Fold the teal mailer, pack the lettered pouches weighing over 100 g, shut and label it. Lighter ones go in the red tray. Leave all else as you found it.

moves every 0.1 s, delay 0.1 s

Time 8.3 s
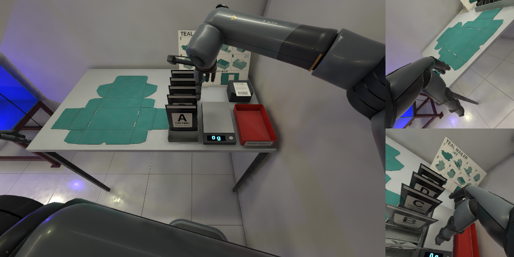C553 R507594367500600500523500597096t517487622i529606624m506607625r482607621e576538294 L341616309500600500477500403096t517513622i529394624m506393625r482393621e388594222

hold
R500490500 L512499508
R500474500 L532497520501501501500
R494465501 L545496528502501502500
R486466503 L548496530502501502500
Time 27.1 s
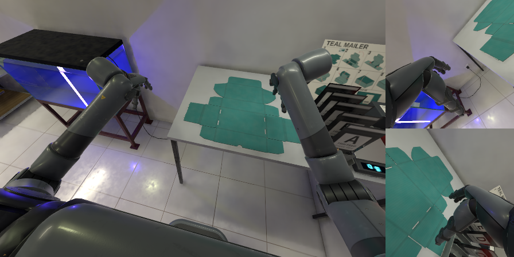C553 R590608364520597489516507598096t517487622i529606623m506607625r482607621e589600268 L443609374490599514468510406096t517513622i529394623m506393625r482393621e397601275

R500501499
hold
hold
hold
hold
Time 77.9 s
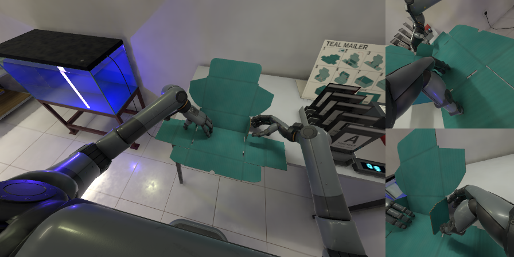C553 R569635350419557513518503598057t517511623i527586625m506583625r484583621e587619233 L503646355504600506404502529096t517510622i529394623m506393625r482393621e423605297

hold
R501503502i500496500
R501504503
hold
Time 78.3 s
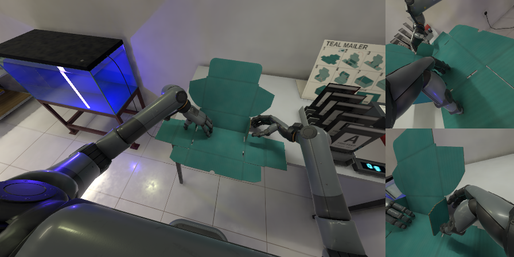C553 R569635350419557513518503598056t517511623i527583625m506583625r484583621e586619233 L503646355504600506404502529096t517510622i529394623m506393625r482393621e423605297

Ri500499500 Lt502498500
Ri500501500 Lm500495500
hold
Lt502497501
Ri500501500
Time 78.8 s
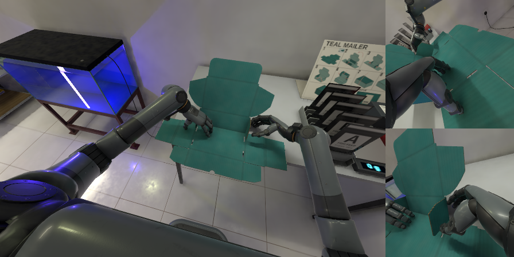C553 R569636351419557513518503598055t517511623i527582625m506583625r484583621e586619234 L503646355504600506404502529096t517510622i529394623m506393625r482393621e423605297

hold
hold
hold
hold
hold
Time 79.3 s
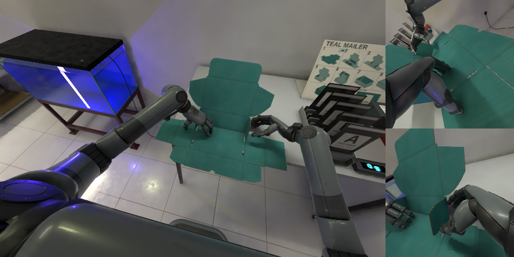C553 R569636351419557513518503598056t517511623i527583625m506583625r484583621e586619234 L503646355504600506404502529096t517510622i529394623m506393625r482393621e423605297

Lm500496500
hold
hold
Lt502498501
Lm500496501
hold
Lt502498500
hold
hold
Lt502497501
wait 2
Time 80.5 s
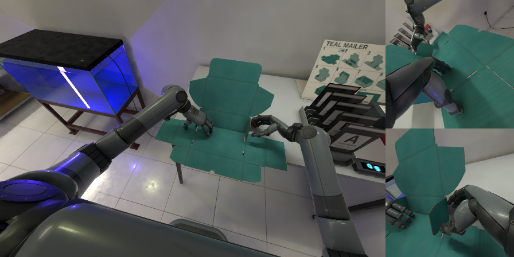C553 R569636351419557513518503598056t517511623i527583625m506583625r484583621e586619234 L503646355504600506404502529096t517510622i529394623m506393625r482393621e423605297

hold
hold
hold
Lt502498500
hold
hold
hold
Ri500500499
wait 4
Ri500499501
Lm500497500
hold
hold
hold
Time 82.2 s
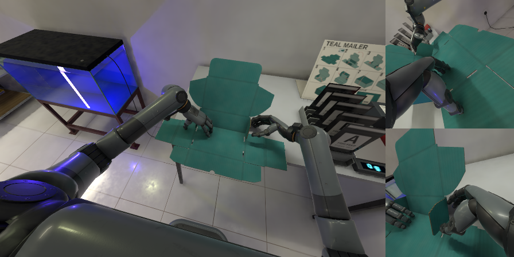C553 R569636351419557513518503598056t517511623i527583625m506583625r484583621e586619234 L503646355504600506404502529096t517510621i529394623m506393624r482393621e423605297

Lm500497501
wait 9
Lm500498502
hold
hold
hold
hold
hold
Lm500497500
hold
hold
hold
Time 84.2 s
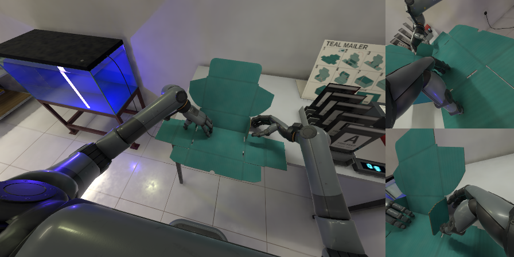C553 R569636351419557513518503598056t517511623i527583625m506583625r484583621e586619234 L503646355504600506404502529096t517510621i529394623m506393624r482393621e423605297

hold
Lm500498501
hold
hold
hold
Ri500499499
hold
hold
Ri500499500
hold
hold
Ri500499501
hold
hold
Ri500499500
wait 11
Lm500499501
hold
hold
hold
R517497491500500501500t500497500i500503499m500503500r500503500
R532492478500500503500
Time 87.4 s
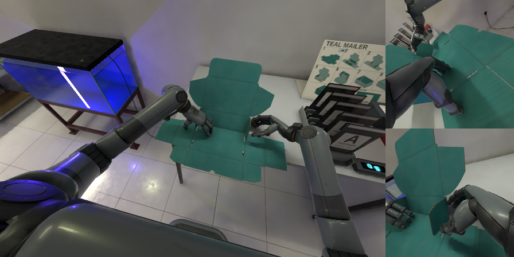C553 R569636351419557513518503598056t517511623i527583625m506583625r484583621e586619234 L503646355504600506404502529096t517510621i529394623m506393624r482393621e423605297

R533490467501501507500t500495500i501506500m500505500r500505500
R525492459501502511500t500498500i500502500m500502500r500501500
R517493453501502513500t500495500i500505500m500505500r500505500
R512493448501501513500t500498500i500501500m500502500r500502500 Lt501498501
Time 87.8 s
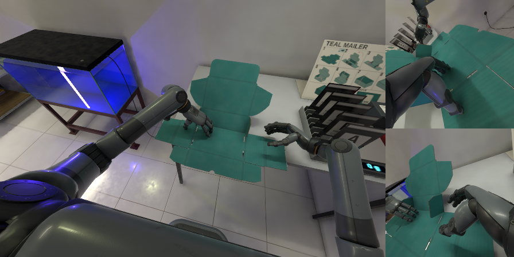C553 R581631334413547516520504598064t517507623i527587624m506587625r484587621e589618222 L503646355504600506404502529096t517510621i529394623m506393624r482393621e423605297

R507495446501501512500t500494500i501506500m500506500r499506500
R502498446502502512500t500498500i500501500m500502500r500501500
R495501448503502512500t500493500i501506500m500506500r499506500 Lm500498501
R488504450505502512500t500498500i500502500m500502500r500502500
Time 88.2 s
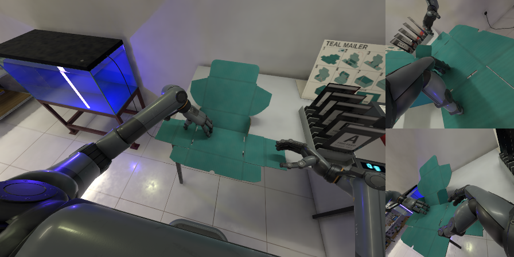C553 R582628311407532520522504597074t517502624i528592624m506592625r483592621e582619202 L503646355504600506404502529096t517511622i529394623m506394624r482393621e423605297

R481508452506503511500t500494500i501506500m500506500r499506500
R476512452507503510500t500498500i500502500m500502500r500502500 Lm500497501
R472516454508503509500t500494500i501506500m500506500r499506500e458485463
R469518457508504509500t500498500i500502500m500503500r500502500e467479463
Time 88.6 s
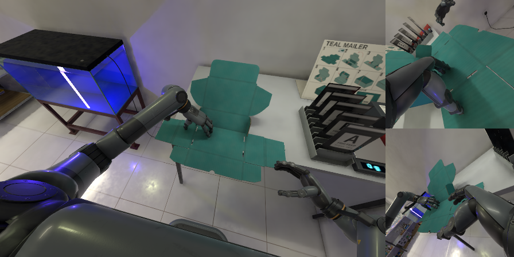C553 R573631289405516527527498596085t516496624i528597625m506597625r483597621e564616184 L503646355504600506404502529096t517510622i529394623m506393624r482393621e423605297

R466521460507504509500t500495499i500505500m500506500r499506500e477475465
R463523464507504509500t500498500i500502501m500503500r500503500e486476471
R462525473508504510500t501494499i500505499m500506500r499506500e491483481
R462527483507503510500t501498500i500501500m500501500r500501500e493493492
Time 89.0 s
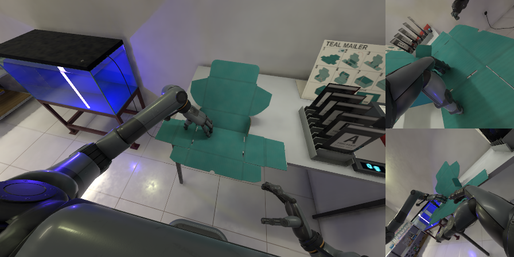C553 R558639273406500534534491594096t516491623i529603625m506603625r482603621e552606169 L503646355504600506404502529096t517510622i529394623m506393625r482393621e423605297

R461528497502502507500t500497499i500503499m500503500r500503500e499500500 Lt502498500
R460529509497500503500i500502499r500502500e502504504 Lm500497501
R459529516494499501500e499508509
R458527521493498500500t500499500e503510511
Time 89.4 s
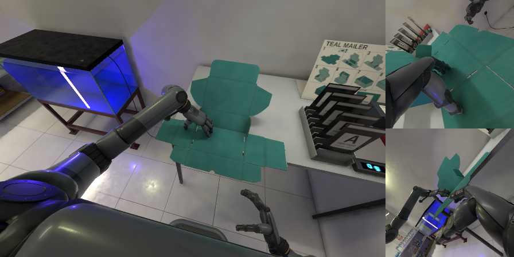C553 R541651272407491536537492593096t517488622i529604624m506606625r482607621e551605168 L503646355504600506404502529096t517510622i529394623m506393625r482393621e423605297

R461521527493498499500e510511512
R467513532494498499500e509513515
R477505539496498499500e507516520
R486498541497498499500
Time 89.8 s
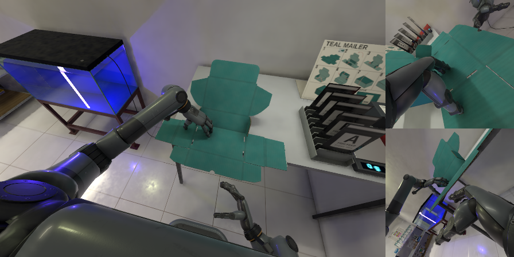C553 R525658284406494534535499594096t517487622i529602625m506606625r482607621e553611174 L503646355504600506404502529096t517510622i529394623m506393625r482393621e423605297

R494485527496496495500e515504507
R499473510494495490500
R503472502491495486500
R505476501490494485500i501505498
